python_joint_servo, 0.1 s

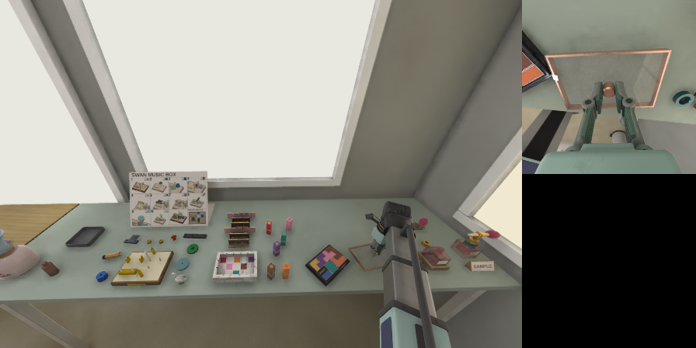R joints -6 96 104 99 0 -96 -40, 705 73 62, 0 0 -100, 72 -69 0, 19. Torso joints 526. Base. Camera 30 220 740, 71 48 -51, 56 -83 0
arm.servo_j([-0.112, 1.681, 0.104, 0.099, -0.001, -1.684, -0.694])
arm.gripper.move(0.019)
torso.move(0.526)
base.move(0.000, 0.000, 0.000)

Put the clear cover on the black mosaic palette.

arm.servo_j([-0.175, 1.708, 0.092, 0.088, -0.001, -1.711, -0.732])
arm.gripper.move(0.014)
